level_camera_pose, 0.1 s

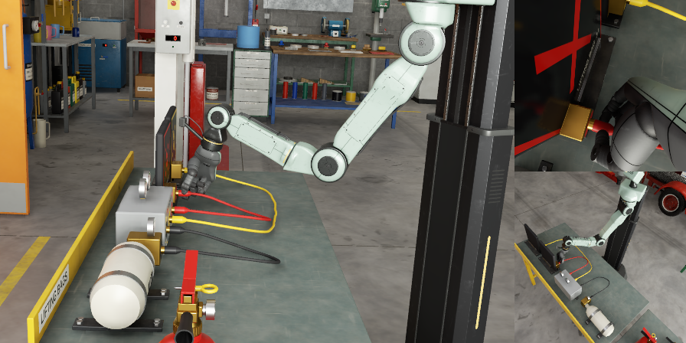R -191 585 1920, -39 73 -57, 3 63 78, 1, tips 20 43 126, 24 73 131, 8 54 76, -14 52 67. Base. Camera 632, 1 25 97, 100 -5 0
R452646730461573443503563578001t500500500i500500500m500500500r500500500 B500500500

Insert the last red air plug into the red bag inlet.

R452646730462573443502562578000t507526484i508466477 B500500501
